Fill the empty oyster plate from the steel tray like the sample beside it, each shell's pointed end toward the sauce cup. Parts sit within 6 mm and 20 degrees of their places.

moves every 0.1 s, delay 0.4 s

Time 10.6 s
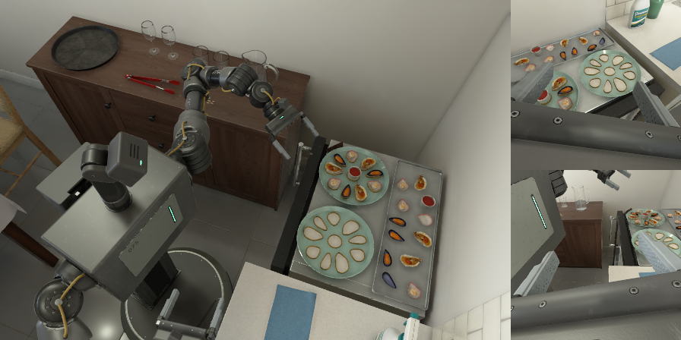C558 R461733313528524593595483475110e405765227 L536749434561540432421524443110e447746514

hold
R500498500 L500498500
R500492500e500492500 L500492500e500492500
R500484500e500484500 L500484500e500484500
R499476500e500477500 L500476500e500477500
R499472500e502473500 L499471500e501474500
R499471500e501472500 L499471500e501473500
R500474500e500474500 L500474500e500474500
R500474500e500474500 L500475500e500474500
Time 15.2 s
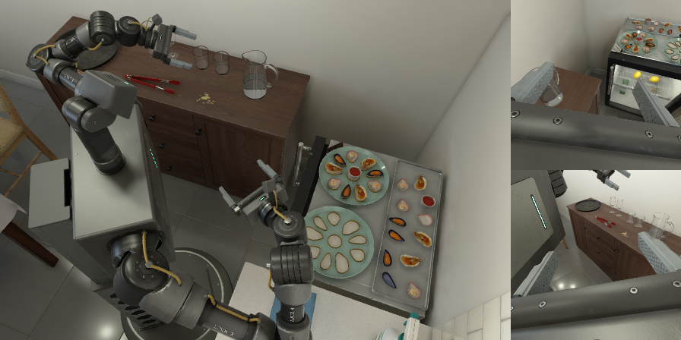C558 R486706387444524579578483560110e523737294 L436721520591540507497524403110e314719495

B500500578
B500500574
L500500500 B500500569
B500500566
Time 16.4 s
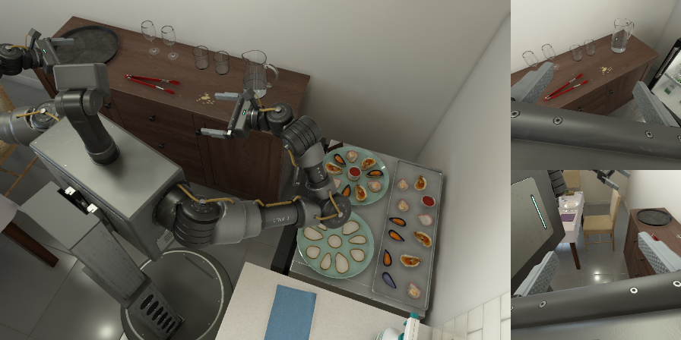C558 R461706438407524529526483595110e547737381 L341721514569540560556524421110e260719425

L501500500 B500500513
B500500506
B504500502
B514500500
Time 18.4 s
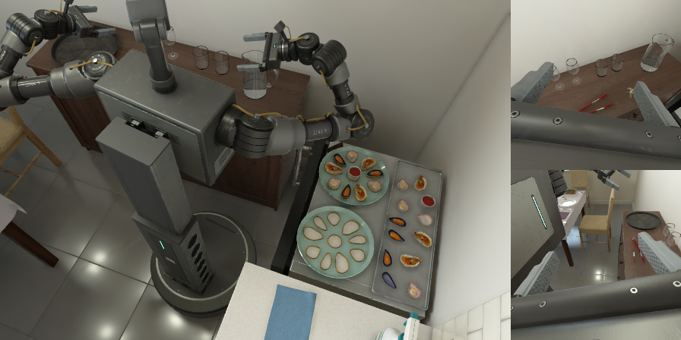C558 R488706500405523521517483597110e579737452 L362721567563540566563524426110e289719471

B500500482
B500500476
L502500502 B500500470
B500500465
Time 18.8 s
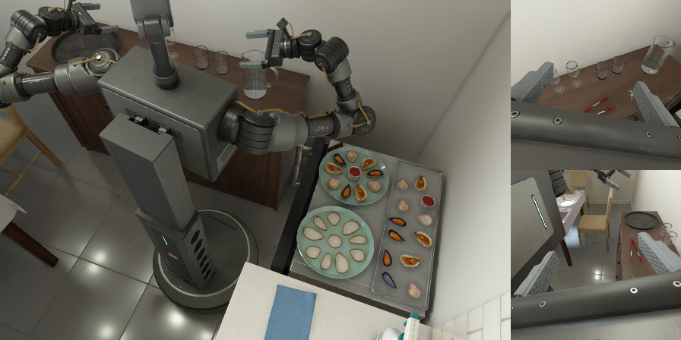C558 R489706500405524522518483597110e579737450 L364721567564540566562524425110e290719474

L501499499 B500500459
B500500455
R501500500 B500500450
B500500446
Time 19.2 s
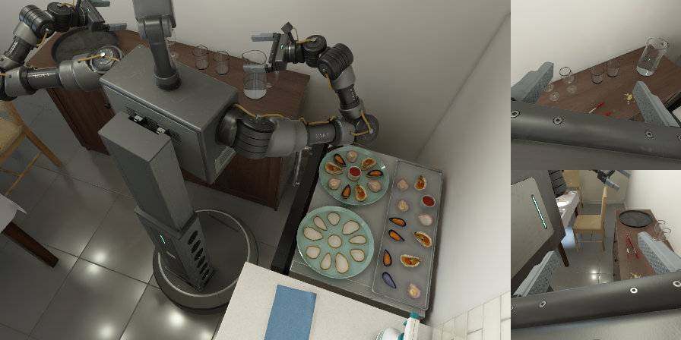C558 R494706496407524529526483595110e580737437 L374721573569540561556524421110e294719486

B500500441
B500500436
B500500432
R500500499 L501500500 B500500428
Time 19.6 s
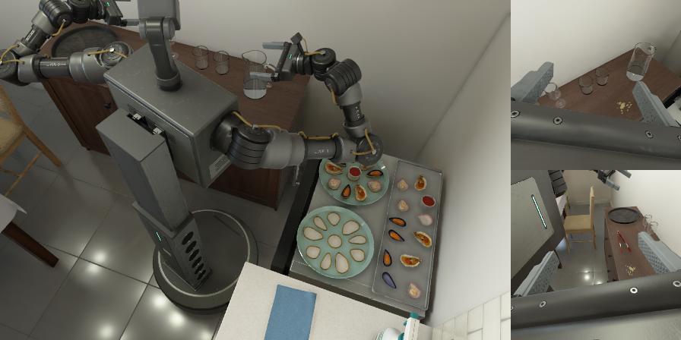C558 R502706487412524542538483591110e579737416 L394721579576540551545524414110e303719505

L501500500 B500500425
B500500423
B500500420
B500500417
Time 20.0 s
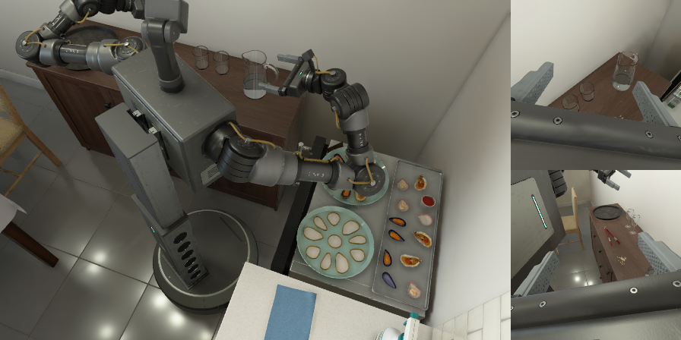C558 R512706470423524560557483580110e573737387 L427721584586540533525524406110e319719529

R500500499 B500500414
B500500414
B500500412
B500500412
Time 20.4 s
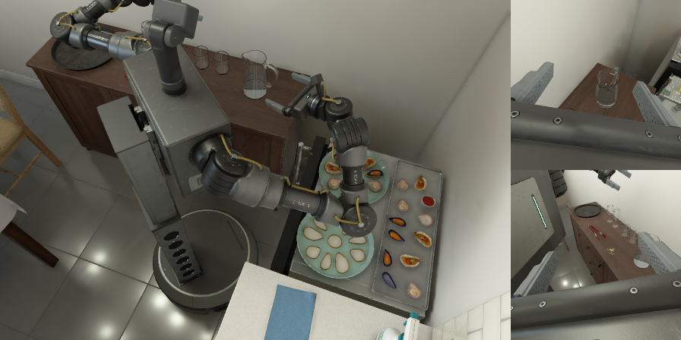C558 R517706453437524574572483567110e558737355 L457721582590540515505524403110e345718553

B500500410
B500500412
B500500413
B500500412
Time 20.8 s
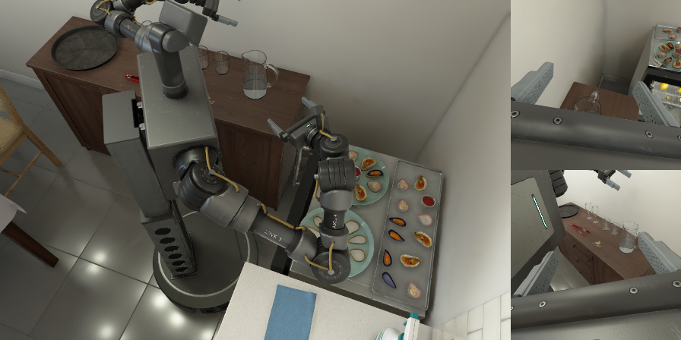C558 R519706430458524587587483547110e533737325 L494721570591540492481524405110e378718571

B500500413
B500500415
B500500417
B500500420
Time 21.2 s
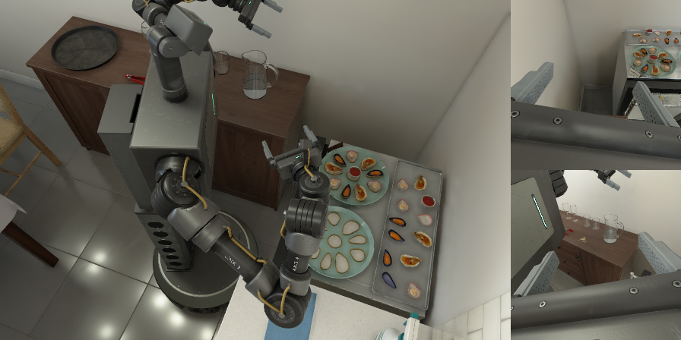C558 R515706407482524595596483523110e502737303 L527721549586540468457524413110e415718580

B500500422
B500500424
B500500427
B500500432
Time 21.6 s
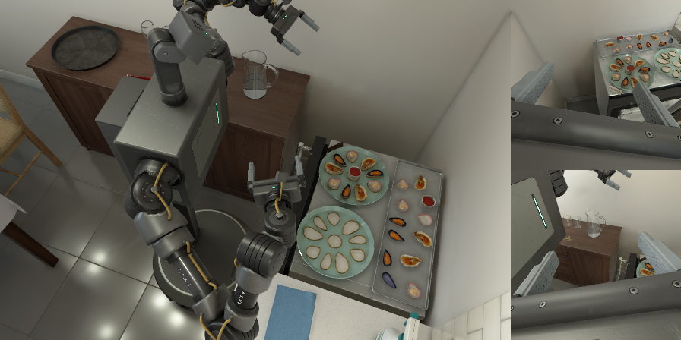C558 R505706385509523597598483495110e468737289 L555721518574540446435524428110e451718579

B500500436
B500500439
B500500445
B500500450
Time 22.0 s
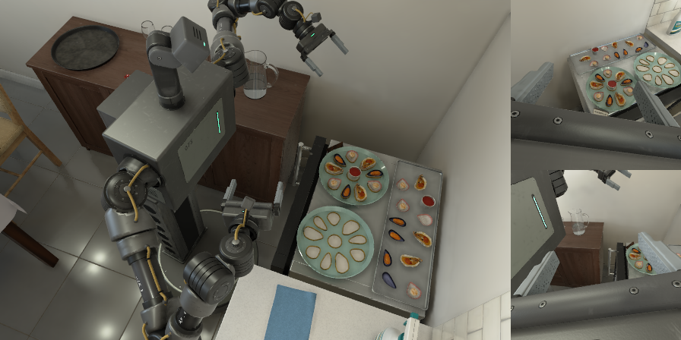C558 R493706371529523593595483475110e436737285 L570721490561540431421524444110e481718572

L500500501 B500500453
B500500458
R501500501 B500500464
L499500501 B500500470
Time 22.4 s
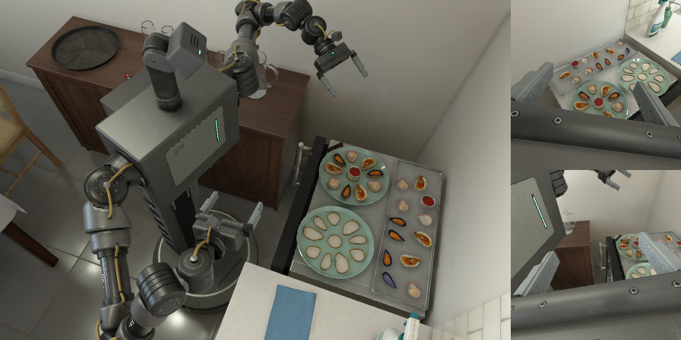C558 R483706362543524587590483461110e411737286 L577721469550540423413524456110e504718562

B500500476
B500500481
B500500487
L500500501 B500500492
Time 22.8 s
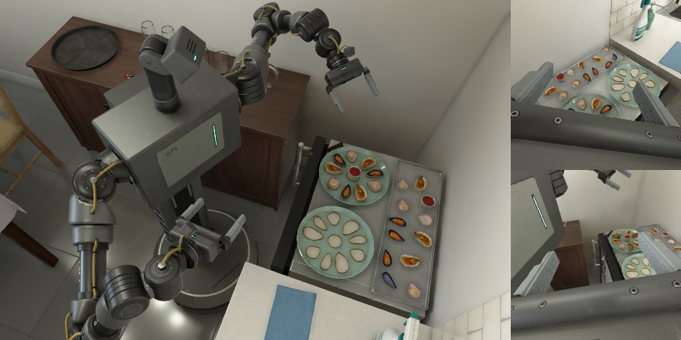C558 R473706356553523581585483449110e396737289 L580721450540540417408524468110e517719553

hold
hold
hold
L509508499501498501500
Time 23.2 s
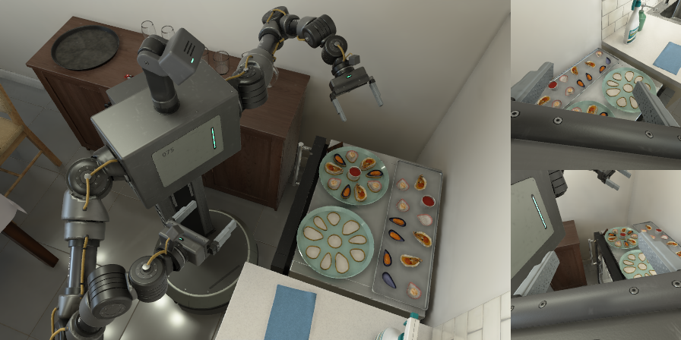C558 R470706355557524579582483446110e390737291 L580721444536540416407524471110e522719549

L520516498502495503493
L532527497503492505500
L540533497504490506488
L545539497505488506500
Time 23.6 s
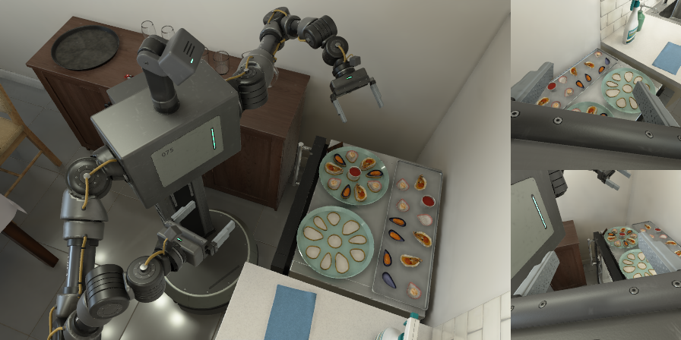C558 R470706355557524579582483446110e389737291 L581721444536540416407524472110e522719549

L546541497505487507496
L547544497505486507500e534497485
L547545497505486508495e536497482
L545545497505486508500e535497481
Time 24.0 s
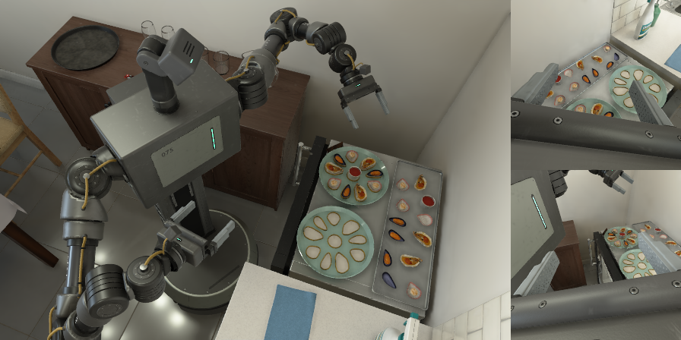C558 R470706355557524579582483446110e389737291 L593732443542546422409519463098e532717546

L545546497504486508500
L544547497504486507500
L543548498504485508500
L542548498503485508500
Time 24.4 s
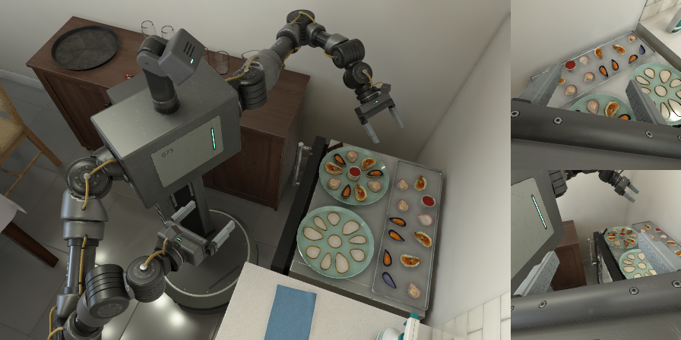C558 R470706355557524579582483446110e389737291 L614751441550557435417513446089e545715538

L540548497503486508500
L539550498503486508500
L538552498503485508500
L536552498502485507500
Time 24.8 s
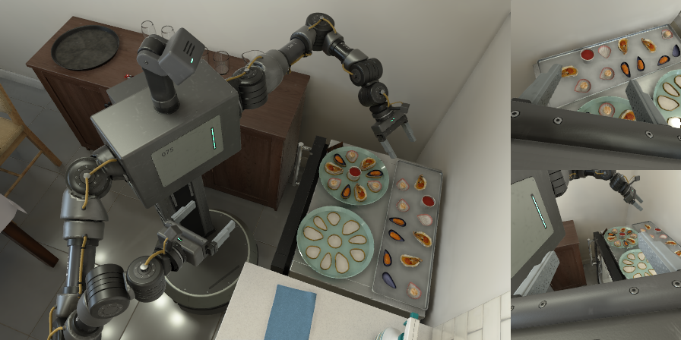C558 R470706355557524579582483446110e389737291 L630769439555565448427507432089e559712528

L534552498502486507500
L530550498501487507500
L525544498501488507500
L515528499501492504500
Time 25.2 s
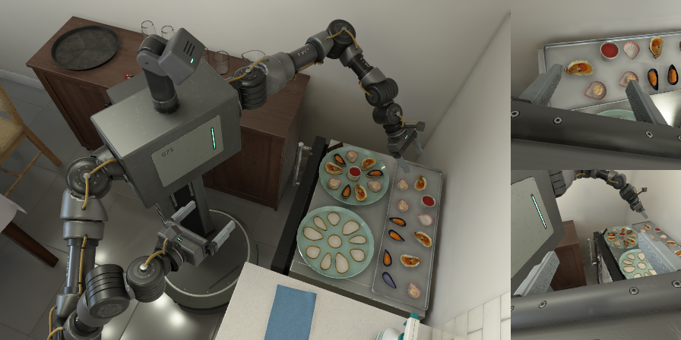C558 R470706355557524579582483446110e389737291 L645789438556573461440503420089e573710511

L506512500500496502500
hold
hold
L499499499
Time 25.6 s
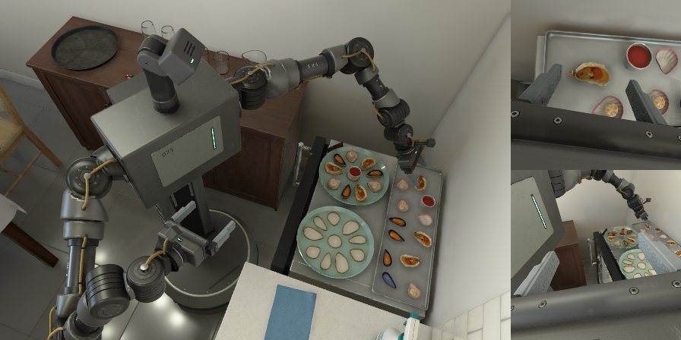C558 R470706355557524579582483446110e389737291 L655805437555578470452500412089e582713494

hold
hold
L500500498
hold
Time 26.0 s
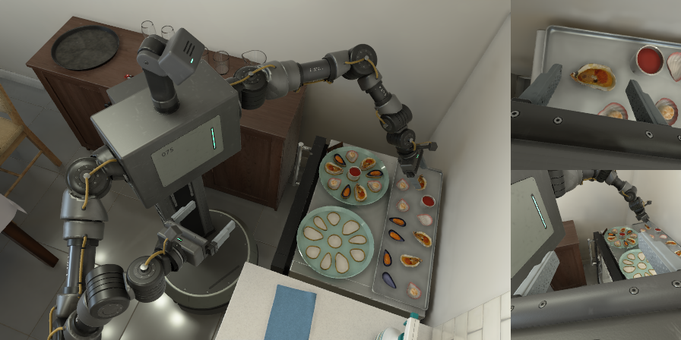C558 R470706355557524579582483446110e389737291 L655806438555578471454499411089e582714493

hold
hold
hold
L505508500
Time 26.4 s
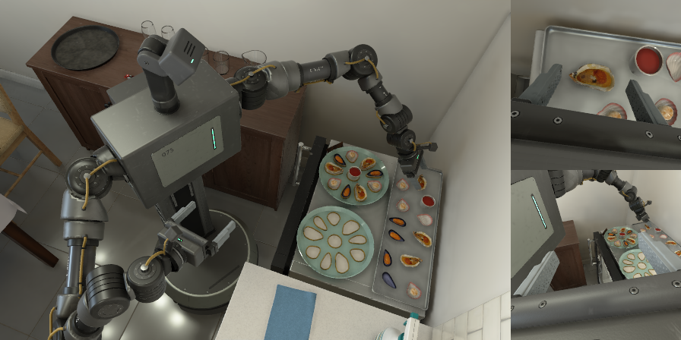C558 R470706355557524579582483446110e389737291 L655806437555578471453499411089e582714493

L508516499500499500500
L508519499
L505514498
L503507499
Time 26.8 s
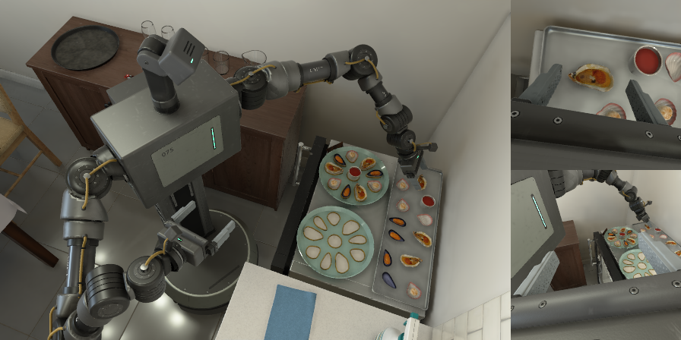C558 R470706355557524579582483446110e389737291 L656807437555578471454499411089e582714492

hold
hold
L500499501500500500481
L500500500
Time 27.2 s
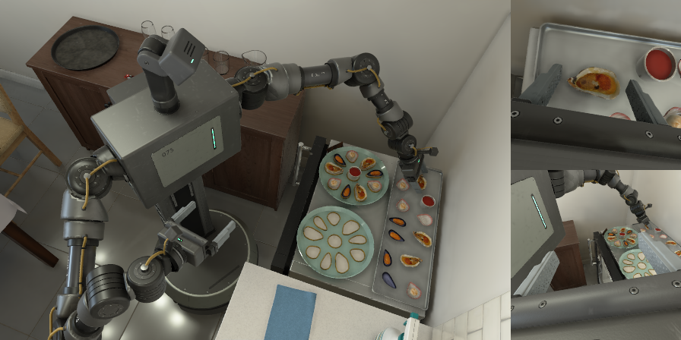C558 R470706355557524579582483446110e389737291 L658813436555578471454499411089e583717487

hold
hold
hold
hold
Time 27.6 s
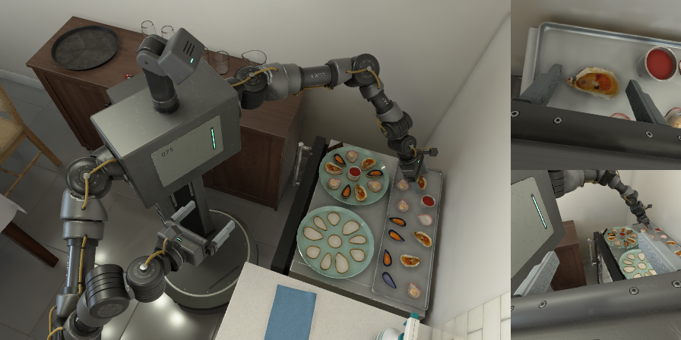C558 R470706355557524579582483446110e389737291 L658813436555578471454500411077e584717487

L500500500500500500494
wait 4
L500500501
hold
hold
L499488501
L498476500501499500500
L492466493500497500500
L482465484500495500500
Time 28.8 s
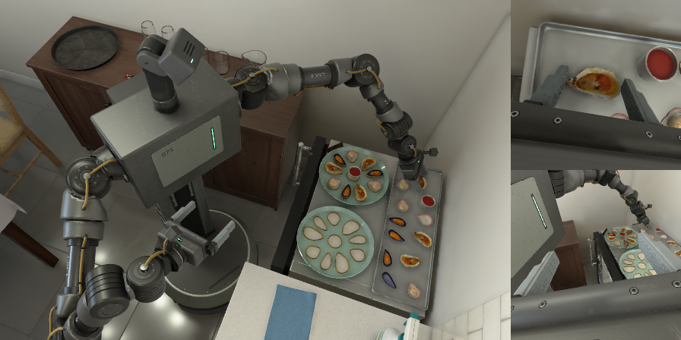C558 R470706355557524579582483446110e389737291 L658813436555578471454500411074e584717487

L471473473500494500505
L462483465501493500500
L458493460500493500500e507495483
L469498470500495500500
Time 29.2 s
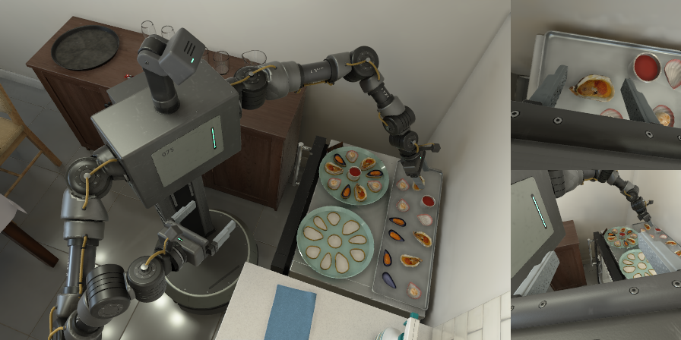C558 R470706355557524579582483446110e389737291 L654801433557578474458500409071e582713492

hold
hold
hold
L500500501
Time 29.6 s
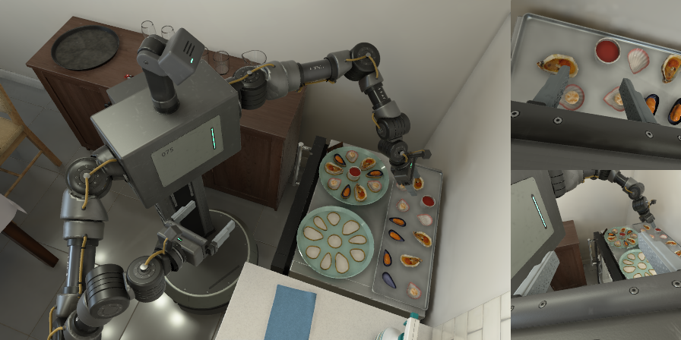C558 R470706355557524579582483446110e389737291 L641797421559578478465500406070e584710488

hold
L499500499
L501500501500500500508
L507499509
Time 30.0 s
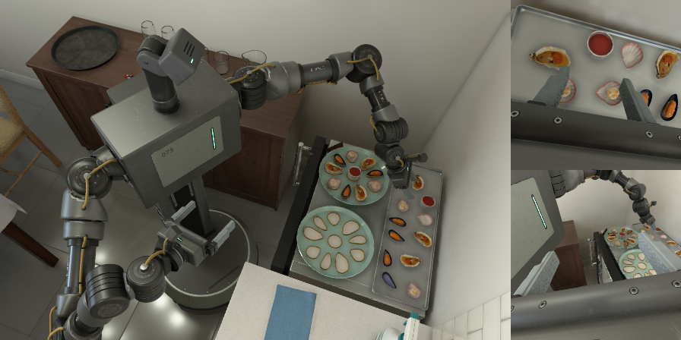C558 R470706355557524579582483446110e390737291 L640798421558578479466500406070e584710488

L514500519500500500518
L521504529
L526511534500501500500
L526519534
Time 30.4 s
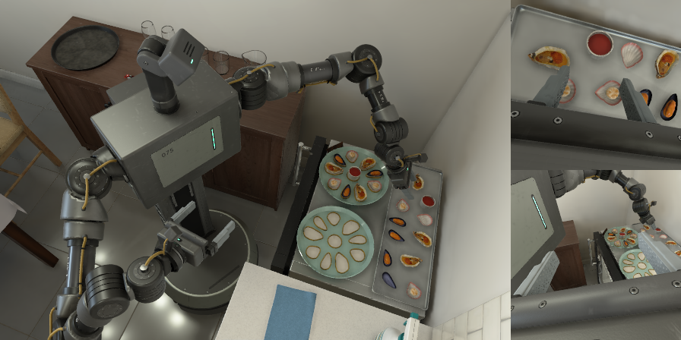C558 R470706354557523579582483446110e389737291 L641798422558578479466500406078e584710488

L523524529
L513518517
hold
hold
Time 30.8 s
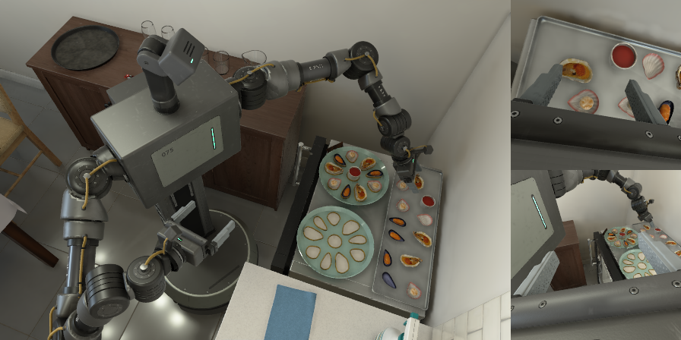C558 R470706355557524579582483446110e389737291 L651803435558579478465500406088e582712493

L499499500
hold
hold
hold
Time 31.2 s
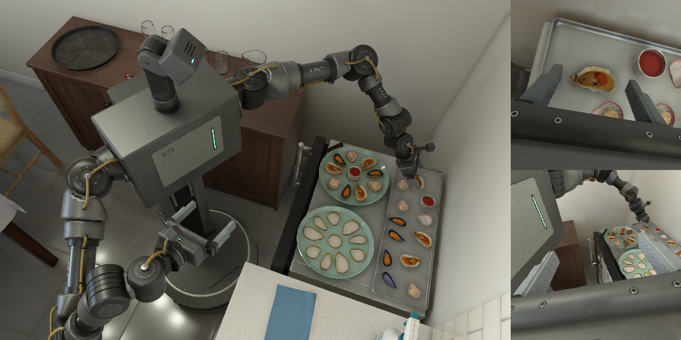C558 R470706355557524579582483446110e389737291 L654806437558578478465500406088e582714493

L500500501
L500500501
hold
hold
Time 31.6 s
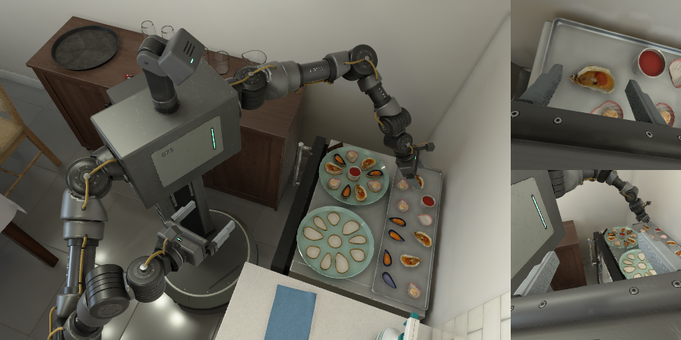C558 R470706355557524579582483446110e389737291 L654806438558578478465500406088e582714493

hold
L504508499500497500500
L507516499500494500500
L507518499
L505514499
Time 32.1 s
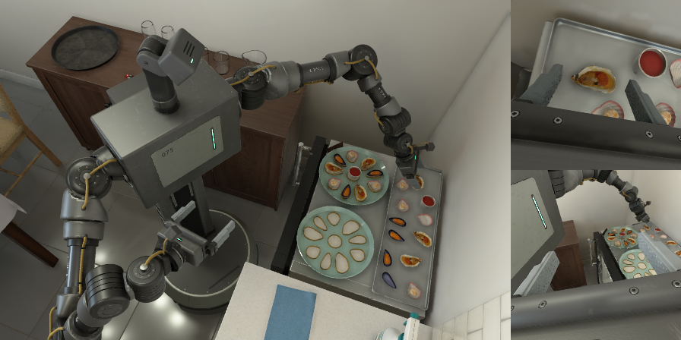C558 R470706355557524579582483446110e389737291 L654806438558578478465500406088e582714493

L502507500
hold
hold
L500500500500500500482
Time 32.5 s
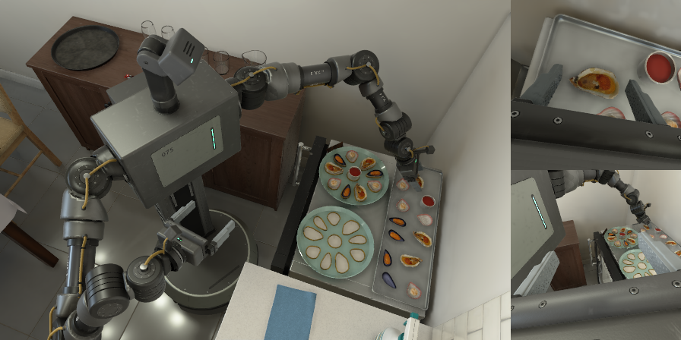C558 R470706354557524579582483446110e389737291 L656812437559578481470500405088e584717487

hold
hold
hold
hold
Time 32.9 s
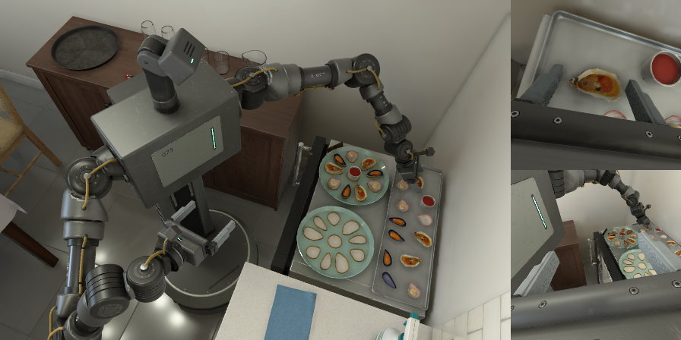C558 R470706355557524579582483446110e389737291 L656813438559578481470500405088e584717487

hold
L500499500500500500494
L500497500
L500486500500499500500
L497473498500498500500
L486464488500497500500e498483510
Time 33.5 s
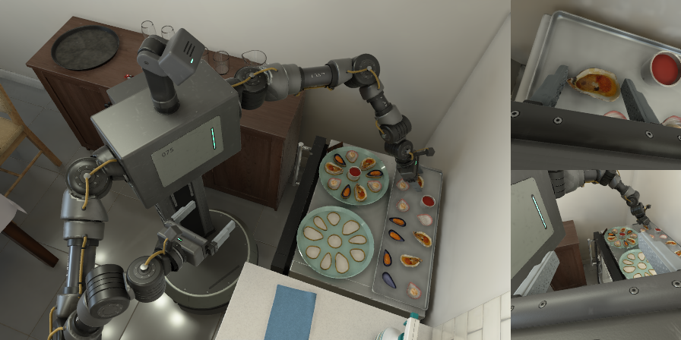C558 R470706355557524579582483446110e389737291 L656813437559578481470500405074e584717487

L474464475500496500500e500483504
L461474462500495500500e504488492
L453487455501494500500e509494477
L449497451501493500500e512499462
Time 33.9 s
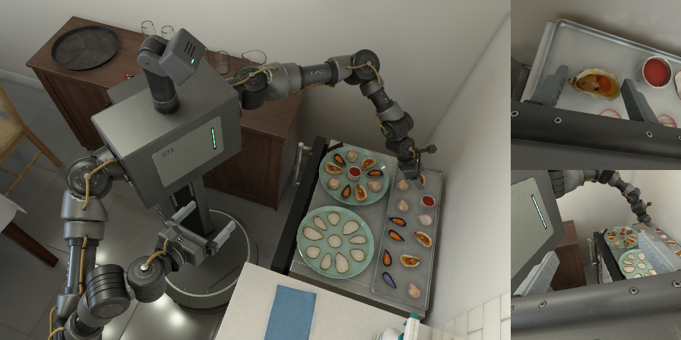C558 R470706355557524579582483446110e390737291 L655805436559578483472500404074e583713490

L448500450500493500500e513500452
L447501450500494501500e512500442
L447501451500494501500e508500432
L447501450501493500500
